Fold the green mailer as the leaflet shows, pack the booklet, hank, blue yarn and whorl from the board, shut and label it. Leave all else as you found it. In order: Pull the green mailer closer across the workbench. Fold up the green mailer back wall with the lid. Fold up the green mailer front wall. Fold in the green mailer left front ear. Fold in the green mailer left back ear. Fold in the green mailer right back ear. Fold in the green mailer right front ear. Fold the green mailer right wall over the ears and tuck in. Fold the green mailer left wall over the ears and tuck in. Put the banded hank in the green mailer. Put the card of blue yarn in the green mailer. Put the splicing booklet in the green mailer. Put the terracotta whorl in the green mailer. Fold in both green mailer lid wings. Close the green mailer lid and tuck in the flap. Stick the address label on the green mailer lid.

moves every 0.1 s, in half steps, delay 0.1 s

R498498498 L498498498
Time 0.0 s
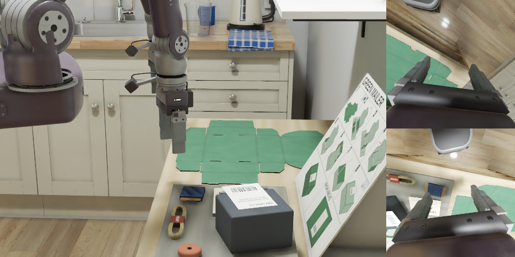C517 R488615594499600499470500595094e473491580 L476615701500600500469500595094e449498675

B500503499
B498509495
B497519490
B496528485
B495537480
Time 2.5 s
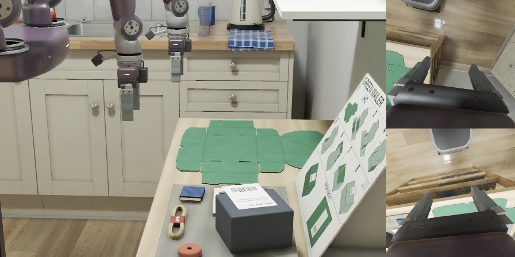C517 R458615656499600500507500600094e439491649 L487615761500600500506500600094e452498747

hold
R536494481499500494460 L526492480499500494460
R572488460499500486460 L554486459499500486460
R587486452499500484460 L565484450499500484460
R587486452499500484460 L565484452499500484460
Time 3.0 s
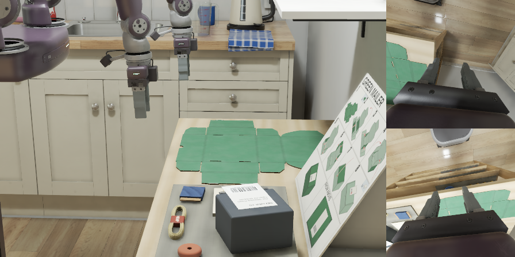C517 R471613651507600499507500600046e442492644 L497613754508600499506500600040e454498742

R584486456499500484460 L565484454499500484460
R586484456497500484484 L562484456497500484500
R587484454497500484500 L562484456497500484500
R587484454498500482500 L563486454499502484500
R587486454498500482500 L565484452499500484500
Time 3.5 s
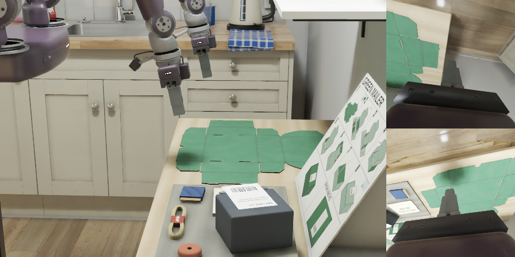C517 R495609639521598499507500600000e447494635 L515610742521598499506500600000e458500734

R587486454497500484500 L565484454497500484500
R585484454497500484500 L563484454497500484500
R587484454498500482500 L565484454498500482500
R587484454498500482500 L565484454498502482500
R587484454500500482500 L563484454499502484500
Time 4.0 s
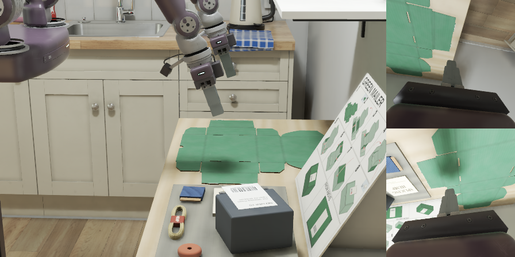C517 R517606629533594498506500600000e452499630 L531607731534594498506500600000e461503729

R587484454500500482500 L562484456499500484500
R585486454498500482500 L564484456497500484500
R584486456498500482500 L565484454497500484500
R578486459497502484500 L558484457499500484500
R547490474 L534490475
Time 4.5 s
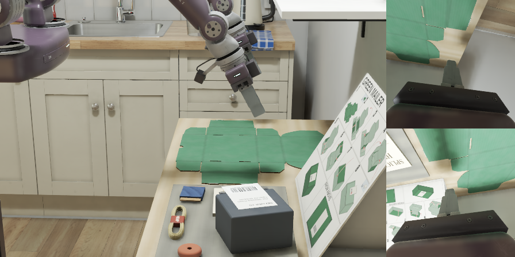C517 R544603616548588497506500600000e459512622 L551603718548588497506500600000e466511720

R513494489 L509496493498500496500
R500494498
L496496502500500498500
R498498502500500498500
hold
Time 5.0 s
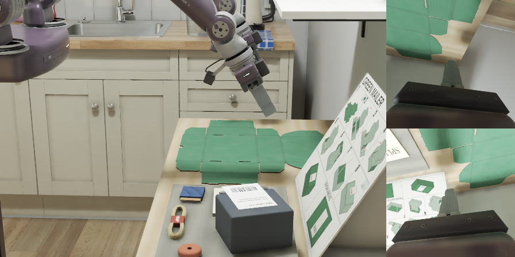C517 R546602615550587496507500600000e460513622 L552602717550587497506500600000e466512720

hold
hold
hold
R496496500 L496496502
R496494500 L494496501
R496496500
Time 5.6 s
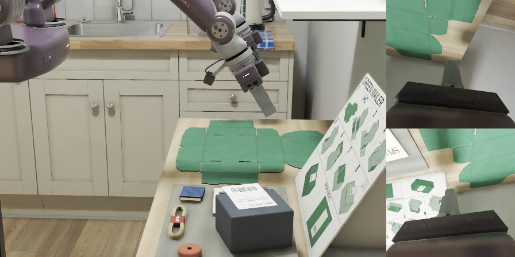C517 R545602615550587497507500600000e460512622 L552602717550587497506500600000e466512720

hold
L498498500
hold
R498502500 L498500500
R498510500e502516500 L498510500e502516500
R498524500e502530500 L498524500e502530500
R498536502e502540500 L498536500e504542500
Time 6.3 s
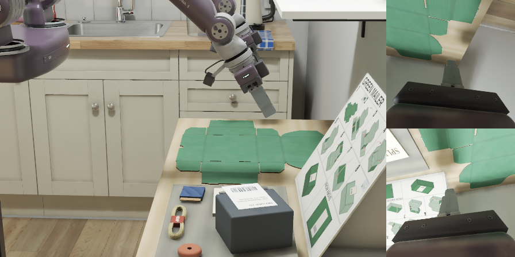C517 R545604615550587497507500600000e460515621 L552604717550587497506500600000e466515720

R498542502e504546500 L498544500e504546500
R498536500e502542500 L498538502e502542500
R498532500e502540498 L496532502e502540500
R496534500e502540500 L496532500e502540500
R496534500e502540500 L498534500e502540500
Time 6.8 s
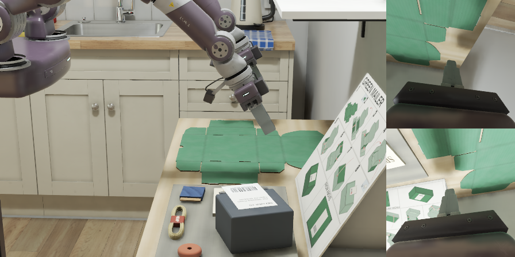C517 R546614615550587497507500600000e460524622 L552614717550587497506500600000e466523720

R498530500e502538500 L498532500e502538500
R498530500e502538500 L498530500e502538500
R498532500e502540500 L498532500e502540500
R498534500e502540500 L498534500e502540500
R498530500e502536500 L498530500e502536500
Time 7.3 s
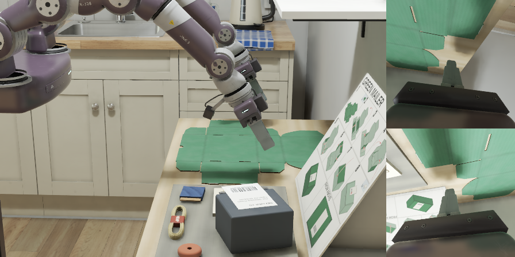C517 R545624615550587497507500600000e460534622 L552624717550587497506500600000e466533720

R498526500e502532500 L498526500e500534502
R498526500e502534500 L496526500e502534500
R498528502e500536500 L496528502e502534500
R498526502e500534500 L498528500e502534500
R498520500e500528500 L498520500e500530500
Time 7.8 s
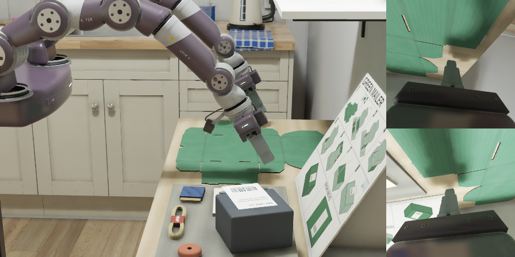C517 R545633615550587497507500600000e460544622 L552634717550587497506500600000e466543720

Re500518500 Le500518500
hold
hold
hold
hold
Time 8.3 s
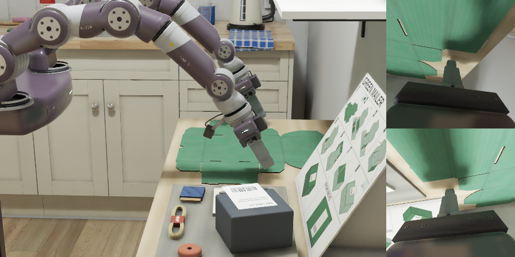C517 R545635615550587496507500600000e460546622 L552635717550587497506500600000e466545720

R498514500 L500508500
R498528498 L500518500
R494526499500498500500 L502522500
R486516501 L500522498500502500500
R472504501 L494516499
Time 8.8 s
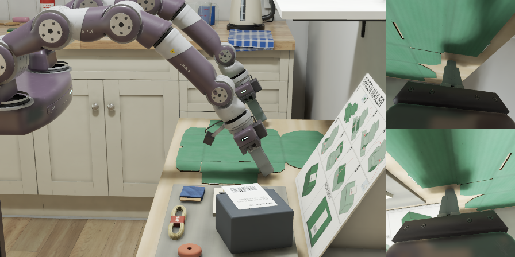C517 R545640614550587497506500600000e461549621 L553639717550587497506500600000e467548720

R456504502 L484512501
R443504505 L470506503
R433504504 L455506504
R429504504 L441506505
R429504504 L431506506
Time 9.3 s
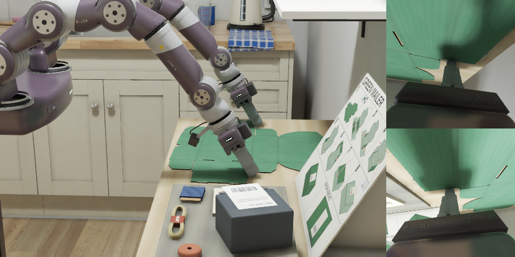C517 R535640615551586497506500600000e457541621 L548641717551586497507500600000e465545720

R429504504 L429506506
R427504503500500502500 L427508505
R428504501 L427508505
R434504502 L427508507
R450504501 L427508507
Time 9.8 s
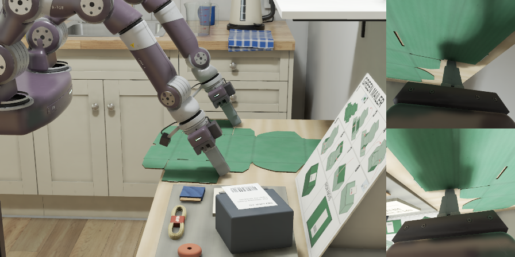C517 R517640616551586497506500600000e443538623 L532641718551586497507500600000e456538720

R468504501 L431508508
R482504498 L445508507500500504500
L465508507
L480508504
hold
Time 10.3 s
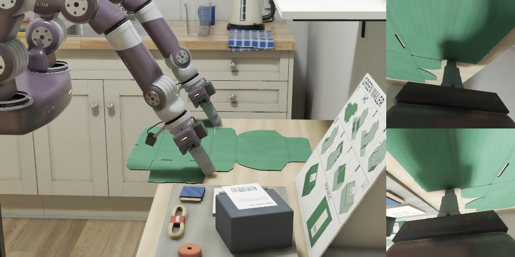C517 R510640616551586497506500600000e437538623 L518641719552586496507500600000e443538721

hold
hold
hold
hold
Le498506502
hold
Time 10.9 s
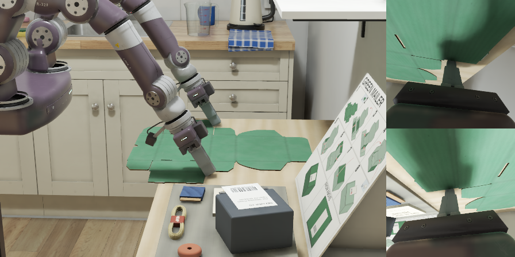C517 R510640616550586497506500600000e437538623 L518641719551586496507500600000e442539721

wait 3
R496502500
hold
R500496500e498504500 L494502501
R504486500e500494500 L498490502
R508472501499500492500 L504476502501500494500
